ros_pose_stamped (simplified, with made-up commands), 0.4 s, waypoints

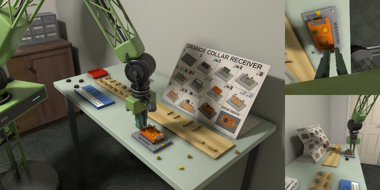R 799 9 866, 0 0 -100, -46 -89 0, 16. Camera 1069 -729 1410, -30 84 -46, 94 33 -1
pose: {position: {x: 0.7986, y: 0.0092, z: 0.8658}, orientation: {x: -0.971, y: 0.239, z: 0.002, w: 0.000}}
gripper: {position: 0.0163}

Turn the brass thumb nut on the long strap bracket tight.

pose: {position: {x: 0.7985, y: 0.0091, z: 0.8618}, orientation: {x: -0.994, y: 0.109, z: -0.001, w: 0.002}}
